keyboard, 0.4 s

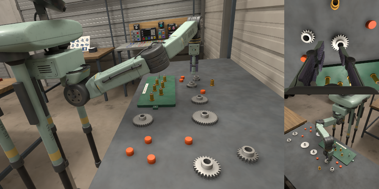R 262 295 930, -1 100 0, -30 0 -95, 34. Base. Camera 387, -5 41 91, 99 11 0

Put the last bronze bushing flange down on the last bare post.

> d75 f11 s31
